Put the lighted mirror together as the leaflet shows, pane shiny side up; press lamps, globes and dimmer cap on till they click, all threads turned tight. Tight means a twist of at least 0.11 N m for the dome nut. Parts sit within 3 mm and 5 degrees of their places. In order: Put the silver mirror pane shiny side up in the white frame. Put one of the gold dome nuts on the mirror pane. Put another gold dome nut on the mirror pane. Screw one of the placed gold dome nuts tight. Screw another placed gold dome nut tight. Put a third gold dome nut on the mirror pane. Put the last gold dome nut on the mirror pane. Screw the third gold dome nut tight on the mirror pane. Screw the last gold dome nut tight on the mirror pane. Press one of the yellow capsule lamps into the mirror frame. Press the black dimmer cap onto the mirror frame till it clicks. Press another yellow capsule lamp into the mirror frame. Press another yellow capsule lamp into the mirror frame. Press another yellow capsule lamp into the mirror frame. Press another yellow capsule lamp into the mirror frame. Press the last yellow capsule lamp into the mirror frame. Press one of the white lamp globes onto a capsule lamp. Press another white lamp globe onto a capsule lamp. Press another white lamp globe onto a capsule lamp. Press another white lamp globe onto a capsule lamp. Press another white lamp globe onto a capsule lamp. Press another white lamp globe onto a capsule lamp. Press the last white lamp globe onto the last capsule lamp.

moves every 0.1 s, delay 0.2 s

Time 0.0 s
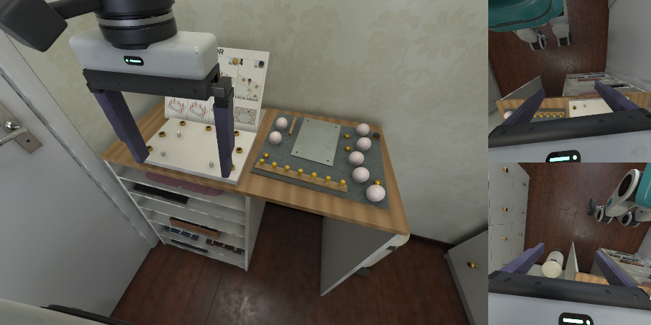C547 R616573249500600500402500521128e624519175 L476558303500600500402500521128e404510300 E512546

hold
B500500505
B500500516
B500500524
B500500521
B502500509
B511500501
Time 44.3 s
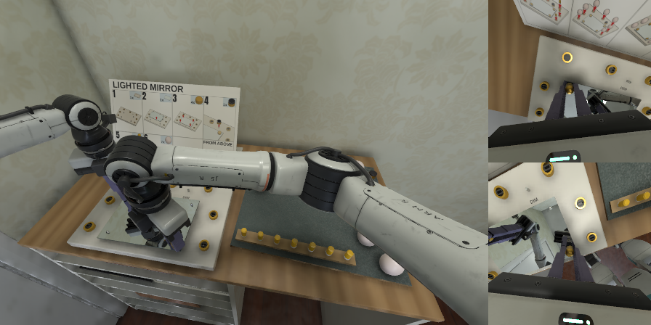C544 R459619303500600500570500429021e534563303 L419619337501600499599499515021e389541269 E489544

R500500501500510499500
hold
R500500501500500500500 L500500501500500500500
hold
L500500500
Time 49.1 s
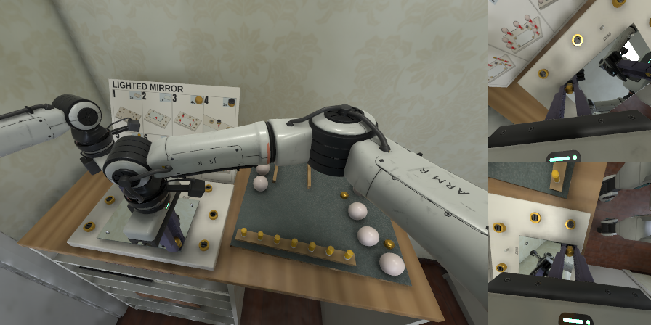C544 R459619302500600500488500401021e533546307 L419619337501600500573499432021e389541269 E489544

R500500500500553500500 L500500500500553500500
R500500500500554500500 L500500500500553500500e501499501
R500500500500554500500e500506499 L500500500500554500500
R500500500500554500500 L500500500500554500500
R500500500500554500500 L500500500500554500500
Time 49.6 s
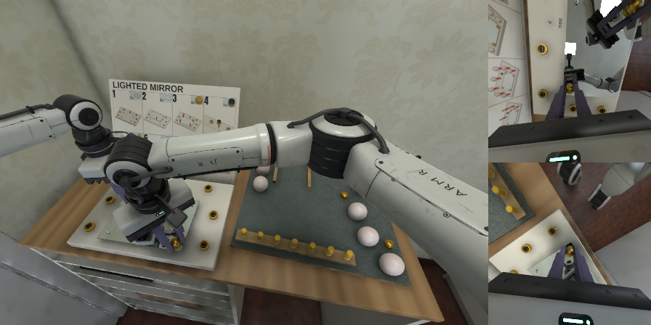C544 R459620302500600500412500453021e534548307 L419619337500600499486499401021e389540269 E489544

R500500500500553500500 L500500500500553500500e500498500
R500500500500553500500 L500500500500553500500
R500500500500554500500 L500500500500554500500
R500500500500554500500 L499500500500554500500
R500500500500553500500 L499500500500553500500e499498499
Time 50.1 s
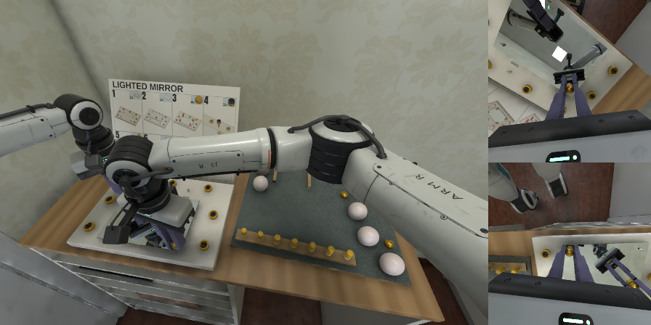C544 R459619302500600500409500542021e534549307 L419619337500600499412499452021e389540269 E489544

R500500500500553500500 L499500500501553500500
R500500500500554500500 L500500500501554500500
R500500500500554500500 L500500500500554500500e500499500
R500500500500553500500 L499500500500554501500
R500500500500553500500 L499500500500553500500
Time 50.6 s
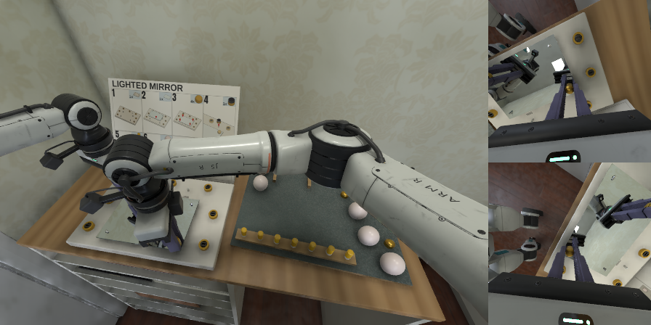C544 R459619302500600500500500600021e534552306 L419619337500600500419500559021e388540269 E489544

R500500500500554500500e500509498 L499500500500553500500
R500500501500554500500 L499500500500554500500e500497500
R500500501500554500500 L500500500501554501500
R500500501500554500500 L500500500501553501500
R500500501500553500500 L500500500500553500500
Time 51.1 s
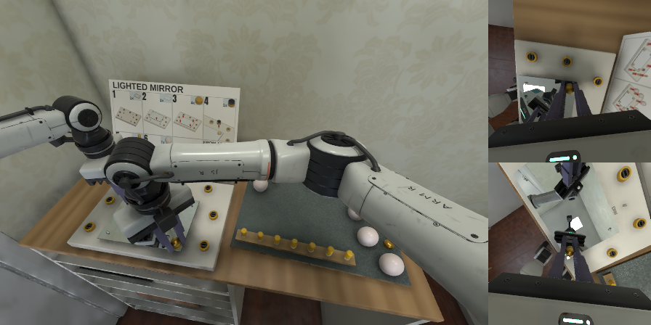C544 R459620302500600500586500552021e534557305 L419620337500600501509499600021e388541269 E489544

R500500501500553500500e499511497 L500500500500554500500e500499500
R500500501500554500500 L500500500500554500500
R500500501500554500500 L500500500500554500500
R500500501500554500500 L500500500500554500500
R500500501500554500500 L500500500500553500500e501499501
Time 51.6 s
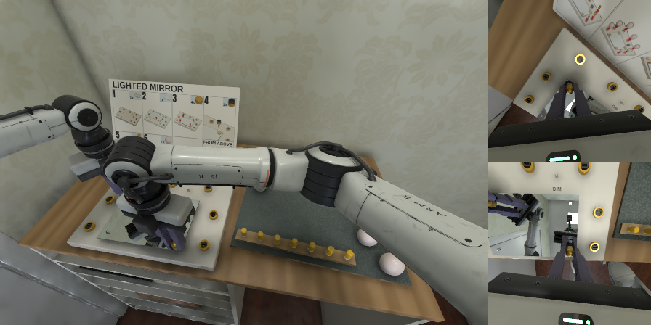C544 R459619302500600500588500453021e534561304 L419619337501600500590499544021e388541269 E489544

R500500501500550500510 L500500500500550500510
R500500501500530500508 L500500500500531500508
R500500501500510500500 L500500500500510500500
hold
R500500499500500500500 L500500500500500500500
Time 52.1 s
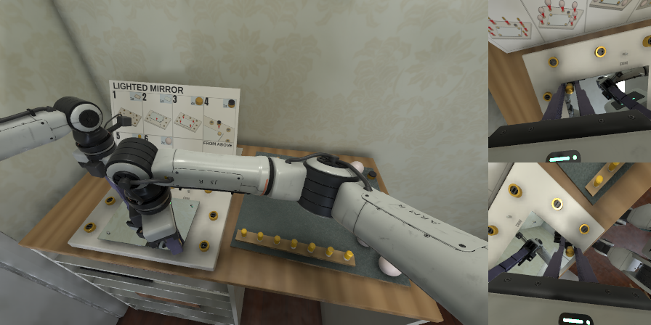C544 R459620303500600500539500408031e533565302 L419620337501600500597499477030e389542269 E489544

hold
hold
hold
hold
hold
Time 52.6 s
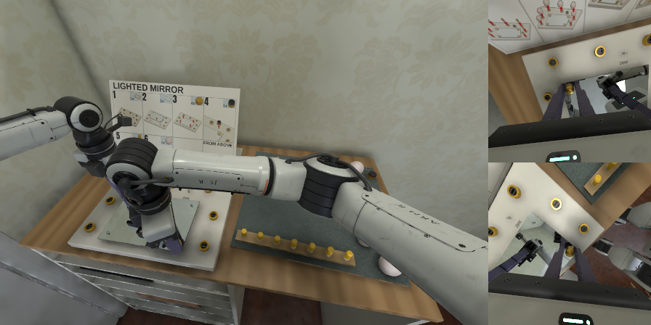C544 R459620303500600500539500408029e533565302 L419620337501600500597499477029e389542269 E489544

hold
R500500500500477500500e499500501 L500500500500477500500
R500500500500454500500 L500500500500454500500e499499499
R500500500500447500500 L499500500500447500500
R500500500500447500500 L500500500500447500500e499497499
R500500500500447500500 L500500500500446500500
R500500500500446500500 L500499501500446500500
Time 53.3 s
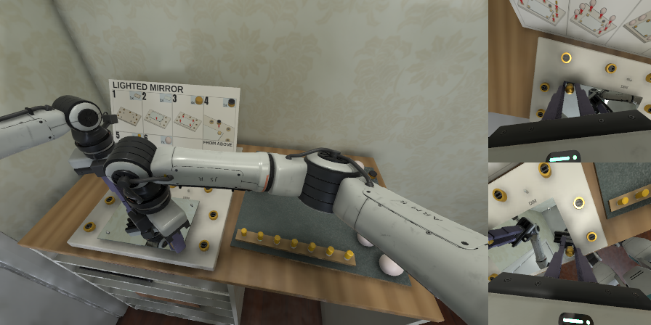C544 R459620302500600500581500442029e533563303 L419619337501600500595499531029e388541269 E489544

R500500500500446500500 L500500500500447500500
R500500500500447500500 L500500500500447500500e500499500
R500500500500446501500 L500500500500446500500
R500500500500446500500 L500500500500446500500e500497500
R500500500500447500500 L501500500500447500500
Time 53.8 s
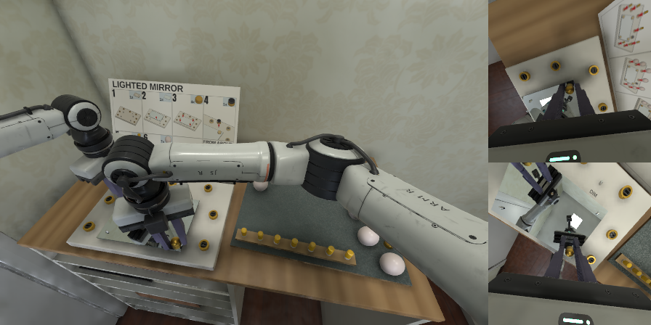C544 R459619302500600500587500548029e534556306 L418619337500600501512499599029e388541268 E489544

R500500500499447500500 L500500501500447500500
R500500500499446500500 L500500500500446500500
R500500500500446500500 L500500500500446500500e501498501
R500500500500446500500 L500500500500447500500
R500500500500447500500 L500500500500447500500
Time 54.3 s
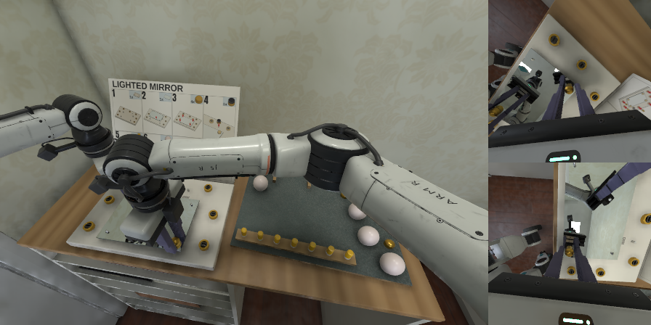C544 R459619303500600500503500600029e534552306 L419619337499600501421499562029e389540269 E489544

R500500500500447500500 L500501499500446499500e499499499
R500500500500446500500 L500500500500446499500
R500500500499446500500 L500499500500446500500
R500500500499447500500 L500500500500447500500
R500500500500447500500 L500500500500447500500e501498501
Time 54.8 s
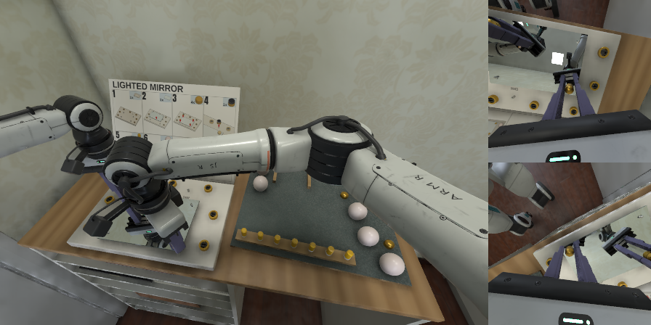C544 R459619303500600500422500563029e534549307 L419619337499600500403500474029e389540269 E489544

R500500500500446500500e500499500 L499500500500446500500
R500500500500446500500 L500500500500446500500
R500500500500447500500 L500501499500447499500e500500501
R500500500500447500500 L500500500500447499500
R500500500500446500500 L500500500500446500500
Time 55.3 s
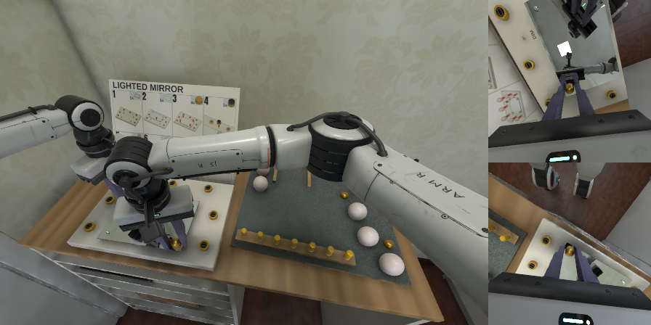C544 R459619303500600500406500466028e534548307 L419619337499600499472499404029e389541269 E489544

R500500500500446500500 L500500500500446500500e500499501
R500500500500450500500 L500500500500450500500
R500500500500469500500 L500499500500469500500
hold
hold
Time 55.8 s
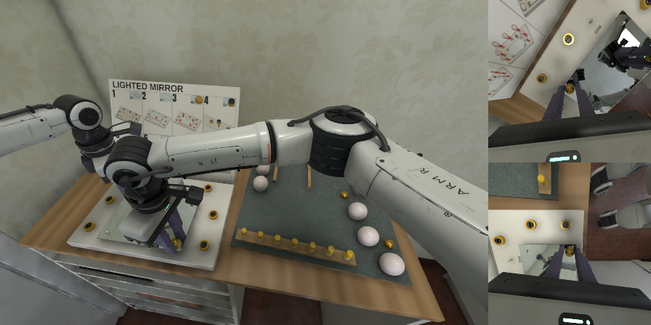C544 R459619302500600500484500401029e534545307 L419619337500600499570499429029e389540269 E489544

R500500500500500500483 L500501500500500500483
hold
hold
hold
hold
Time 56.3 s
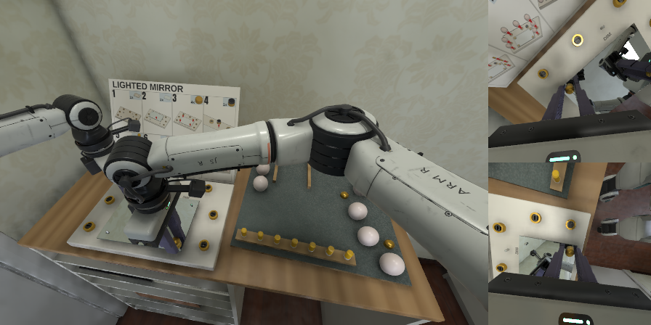C544 R459619303500600500488500401029e534545307 L419619337501600499573499432021e389540269 E489544

hold
hold
hold
R500500501500523500500 L500500500500523500500
R500500501500546500500 L500500500500546500500
R500500500500553500500 L500500500500553500500e501498501
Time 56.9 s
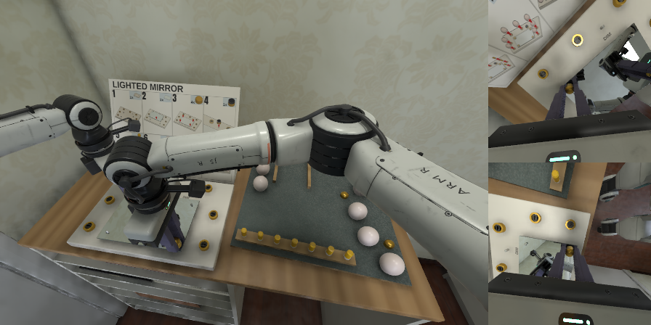C544 R459619302500600500474500403021e534546307 L419619337501600499563499422021e389540269 E489544

R500500500500554500500 L500500500500553500500
R500500500500554500500 L500500500500554500500
R500500501500553500500e499508499 L499500500500554500500
R500500500500553500500 L499500500500554500500e499498499
R500500501500554500500 L499500500500553500500
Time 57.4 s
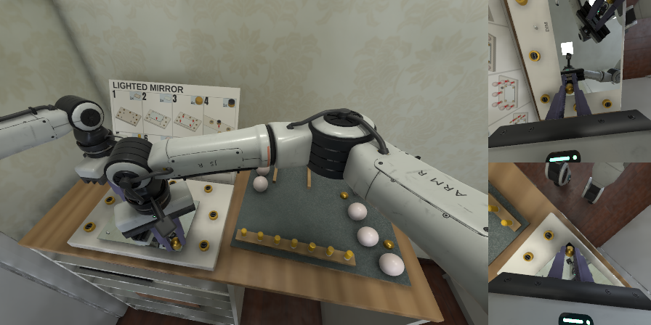C544 R459620302500600500404500472021e534548307 L419620337500600499466499406021e389541269 E489544

R500500500500554500500 L500500500500553500500
R500500500500554500500 L500500500500554500500e500499500
R500500500500554500500 L499500500500554500500
R500500500500553500500 L499500500500553500500
R500500500500553500500 L499500500500553500500e499498499
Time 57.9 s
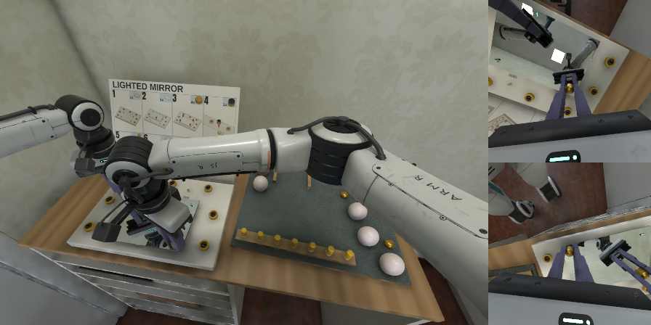C544 R459620302500600500427500568021e534551307 L419620337499600500402499481021e389541269 E489544

R500500500500554500500 L500500500500554500500
R500500500500554500500 L500500500500554500500
R500500500500554500500 L500500500500553500500
R500500500500554500500 L500500500500553500500
R500500500500553500500e500510498 L500500500500554500500e499498500
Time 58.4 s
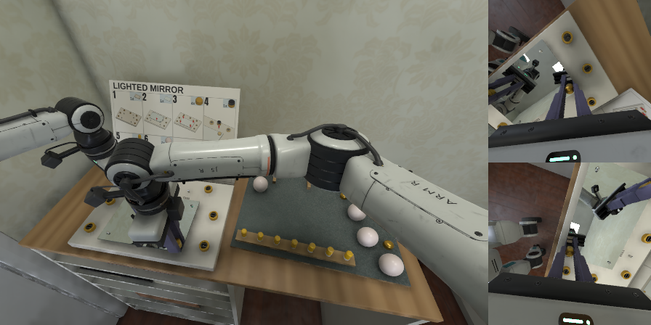C544 R459620302500600500510500599021e534553306 L419620337499600501426499567021e389541269 E489544

R500500500500553500500 L500500500500554500500
R500500500500554500500 L500500500500554500500
R500500500500554500500 L500500500500554500500
R500500500500553500500 L500500500500553500500e500498500
R500500500500553500500 L500500500500553500500
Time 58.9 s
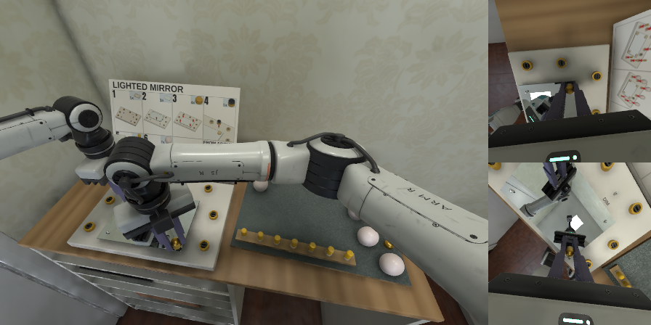C544 R459620302500600500591500542021e534557305 L419620337500600501519499598021e388541268 E489544

R500500500500554500500 L500500500500554500500
R500500500500554500500 L500500500500554500500
R500500500500553500500 L500500500500554500500e500498500
R500501500500553500500 L500500500500554500500
R500501500500550500510 L500500500500550500510
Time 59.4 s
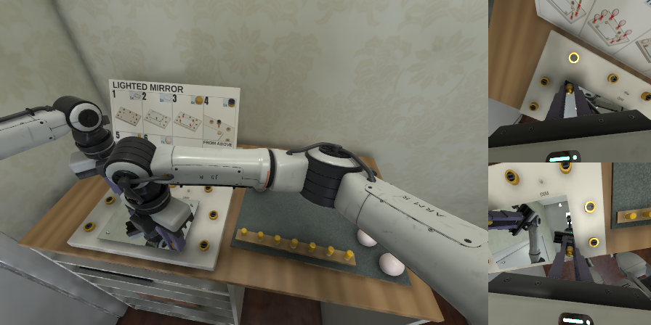C544 R459619302500600500577500436021e533562304 L419619337500600500597500525021e389541269 E489544

R500501500500531500508 L500500500500531500508
R500501500500511500500
hold
hold
hold
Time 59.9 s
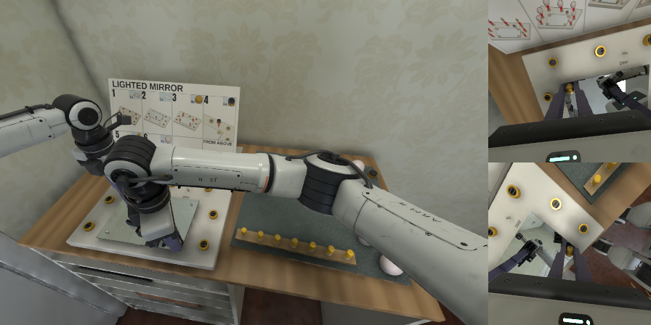C544 R459619303500600500538500408029e533564303 L419619337500600500597500477029e389541269 E489544

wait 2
R500501500500477500500 L500500500500477500500e500497500
R500501500500454500500 L500500500500455500500
R500501501500446500500 L500500501500447500500
R500501500500446500500 L499500500500446500500e499499499
R501501500500446500500e500495502 L500500500500447500500
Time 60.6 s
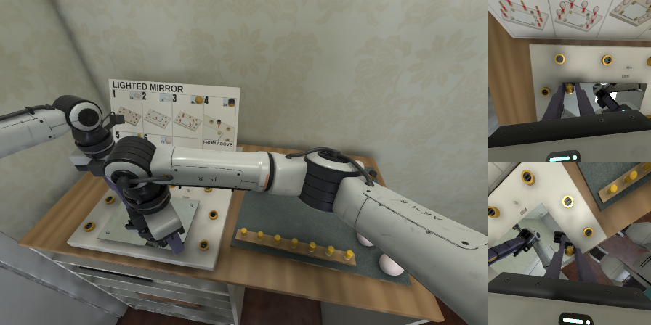C544 R459619303500600500574500433029e533561304 L419619337500600500598500521029e389541269 E489544

R500501500500446500500 L500500500500447500500
R500501499500446500500 L500500500500446500500
R499501500500446500500 L500500500500446500500e500497500
R500501499499447500500 L500500500500447500500
R500501500499447500500 L500500501500447500500
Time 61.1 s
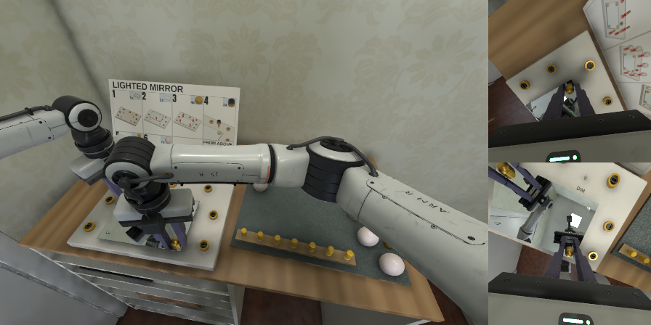C544 R459620303500600500595500530029e534557305 L419620337500600501532499595029e388541268 E489544

R500501500500446500500 L500501500500446500500
R500501501500446500500 L500500500500446500500e500499500
R500501500500446500500 L499500500500447500500
R500501500500446500500 L500500500500447500500
R500501500500446500500 L500500500500446500500e501497501
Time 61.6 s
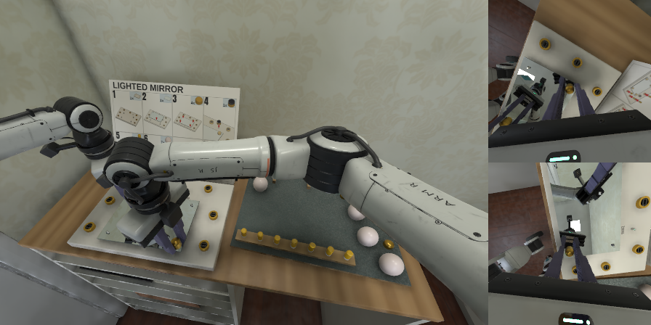C544 R459619303500600500524500597028e534553306 L418619337500600501436499577029e388540269 E489544

R500501500500447500500 L500500500500446500500
R501501500499447500500 L500500501500446499500
R501501501500446500500 L500500500500447499500
R499501500500446500500 L500500500499447500500e501499500
R499501499500446500500 L500501500499446500500
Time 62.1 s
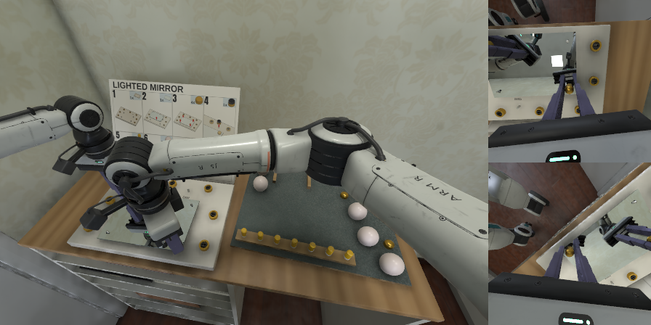C544 R459619302500600500437500578028e534550307 L419619337499600500400499494029e389540269 E489544

R500501501500446500500 L500500500500446500500
R500500501500446500500e499500500 L500500500500447500500e499499499
R500501501500447500500 L500500500500447500500
R500500500500447500500 L500500500500446500500
R500501500500446500500 L500500500500446500500e500499500
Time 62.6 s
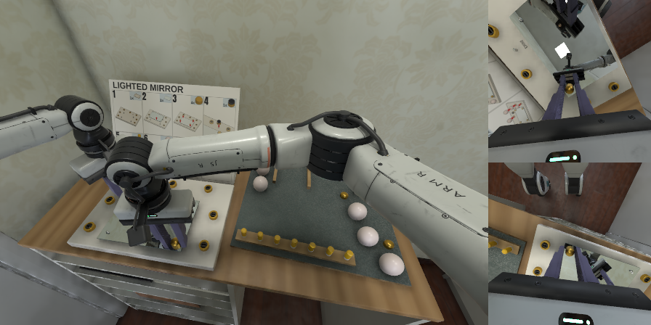C544 R459619303500600500403500476029e534548307 L419619337500600499462499407029e389540269 E489544

R499501500500446500500 L500501500500446500500
R500500500500446500500 L500500500500447500500
R500500500500450500500 L500501500500451500500e499498499
R499501500500469500500 L500500500500469500500
L500500500500489500500
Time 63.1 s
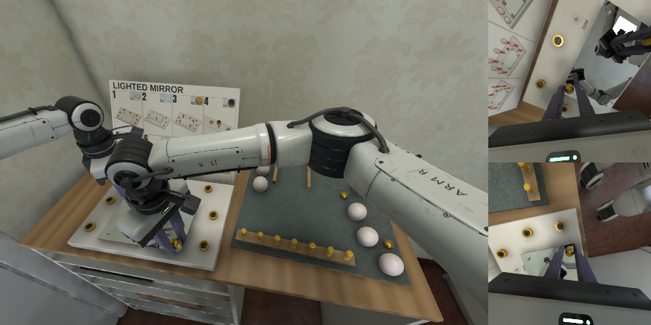C544 R459620303500600500470500405029e534546307 L419620337500600499559499419029e389541269 E489544

hold
R500500500500500500483 L499500500500501500483
hold
L500500501
hold
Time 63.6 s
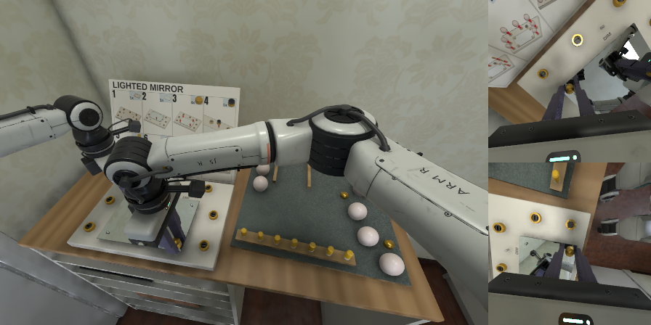C544 R459620303500600500488500401029e534545307 L419620337500600499573499431029e389540269 E489544

hold
hold
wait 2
R500501500500523500500 L500500501501522500500
R500501500500546500500 L500500501501545500500
R500501500500553500500 L500500501500553500500
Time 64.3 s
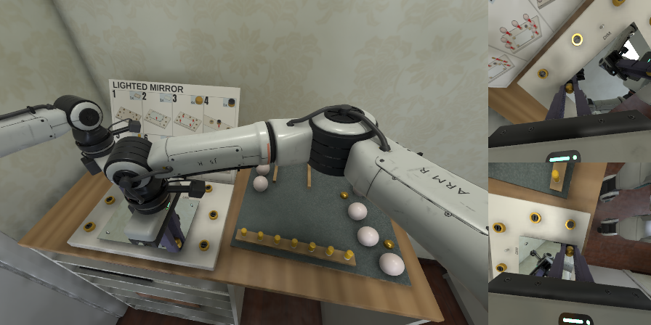C544 R459620303500600500474500403021e534546307 L419620337500600499563499422021e389540269 E489544

R500501501500554500500 L500500500500554500500e500498500
R500501501500554500500 L500500500500554500500
R500501500500553500500 L500500500500553500500
R500501500500553500500 L500500500500553500500e500498500
R500501500500554500500e500507499 L500500500500554500500
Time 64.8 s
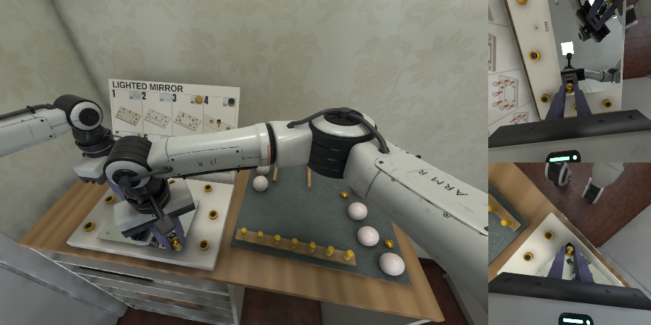C544 R459619302500600500404500472021e534547307 L418619337500600500466499406021e389541269 E489544

R500501500500554500500 L500500500500554500500
R500501500500554500500 L500500500500554500500
R500501500500554500500 L500500500500554500500
R500501500500553500500 L500500500500553500500e499498499
R500501500500553500500 L500500500500553500500
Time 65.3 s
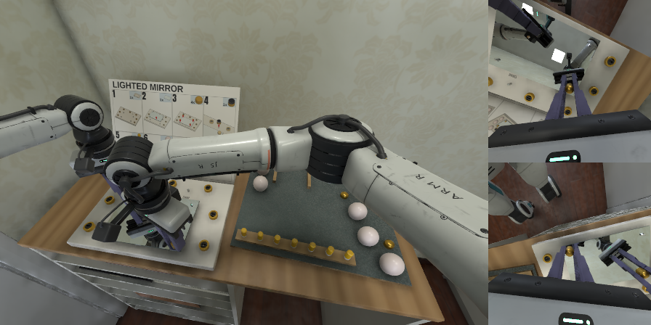C544 R459619302500600500427500568021e534550307 L419619337499600500402499481021e389541269 E489544

R500501500500554500500 L499500500500554500500
R500501500500554500500 L499500500500554500500e500499500
R500501500500553500500e500507498 L499500500500554501500
R500501500500553500500 L500500501501554501500
R500501500500554500500 L500500500501555500500e499500500
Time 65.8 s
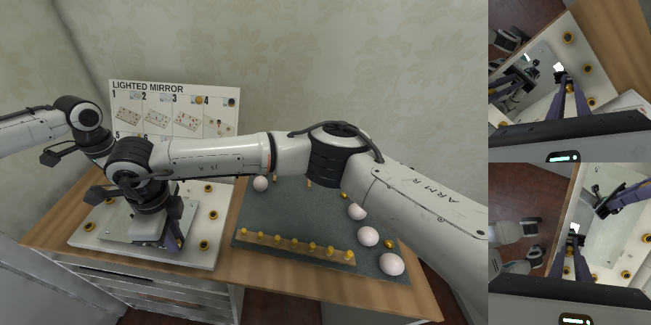C544 R459620302500600500510500600021e534552307 L419620337500600500425500566021e389541269 E489544

R500501500500555500500 L499500500500555500500
R500501500500555500500 L500500501500554500500
R500501500500554500500 L501501501500554500500e501499501
R500501500500554500500 L501501500501555500500
R500501500500555500500e500511497 L500500500501555500500
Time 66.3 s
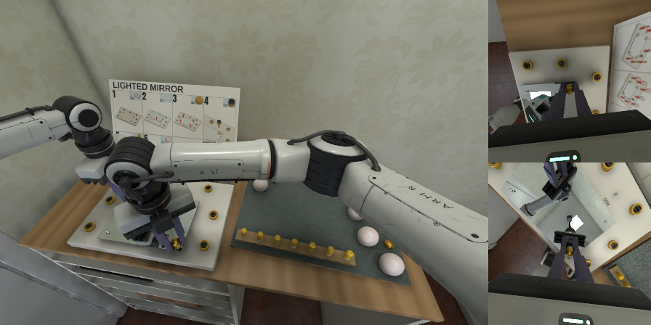C544 R459620302500600500594500534021e534557305 L419620337500600500528500596022e389541269 E489544

R500501500500555500500 L500500500500554500500
R500501500500554500500 L500500500500554500500e500499500
R500501500500554500500 L500500500500555500500
R500501500500555500500 L500500500500555500500
R500501500500551500510 L500501500500550500510
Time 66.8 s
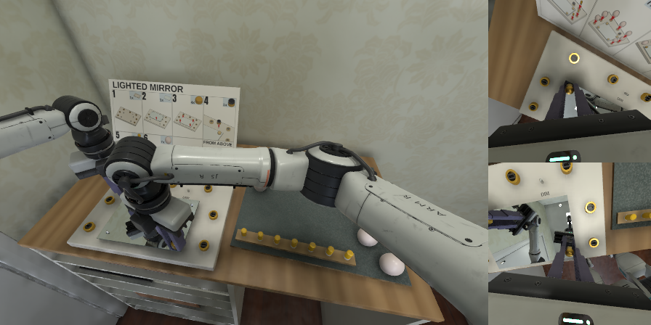C544 R459620303500600500578500437021e534562304 L419620337500600500597499525021e389541269 E489544

R499501500500531500508 L500501500500531500508
R499501500500511500500 L500501499500512500500
hold
hold
hold
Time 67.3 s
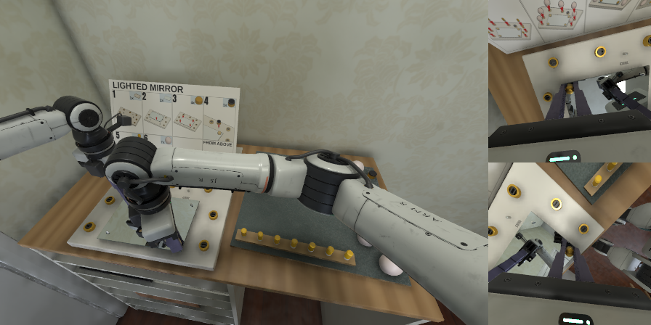C544 R459620303500600500539500408030e533564303 L419620337500600500597500477029e388542269 E489544

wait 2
R500501500500477500500 L499500500500477500500e501496502
R500501500500454500500e501494503 L499500500500454500500
R500501501500447500500 L500500501500447499500
R500501501500447500500 L501500501500447499500e500500500
R500501501500446500500 L501500500500446500500
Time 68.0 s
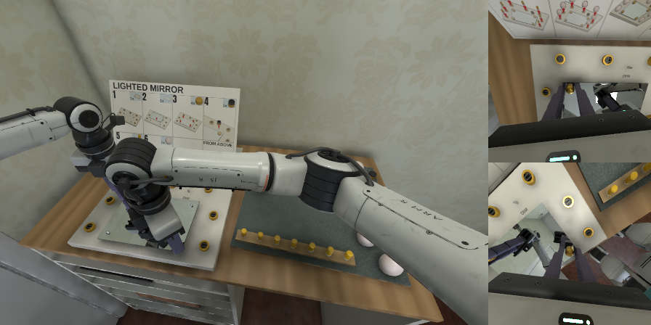C544 R459619302500600500575500434029e533561304 L418620337500600500598500521029e388541269 E489544

R500501499500446500500 L501501500500446500500
R500501499500447500500 L499501500500447500500e499499499
R500501499499446500500 L499500500500447500500
R500501499500446500500 L500500500500447500500
R500501500500447500500 L501500500499447500500e501498500
